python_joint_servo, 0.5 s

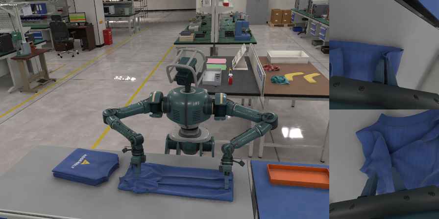R joints 89 54 -98 108 79 -76 -34, 475 -242 878, 17 0 -98, -98 1 -17, 33. L joints 90 62 -115 121 43 -57 -13, 470 258 833, 53 0 -85, 85 -1 53, 4. Torso joints 356. Base. Camera 1748 193 1875, -89 -18 -41, -18 98 -4
right.servo_j([1.553, 0.949, -1.704, 1.880, 1.371, -1.332, -0.601])
right.gripper.move(0.033)
left.servo_j([1.577, 1.080, -2.015, 2.116, 0.744, -0.999, -0.220])
left.gripper.move(0.004)
torso.move(0.356)
base.move(0.000, 0.000, 0.000)

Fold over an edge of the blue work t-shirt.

right.servo_j([1.560, 0.761, -1.680, 1.507, 1.546, -1.420, -0.813])
right.gripper.move(0.035)
left.servo_j([1.579, 1.081, -2.014, 2.117, 0.747, -0.999, -0.222])
left.gripper.move(0.006)
torso.move(0.355)
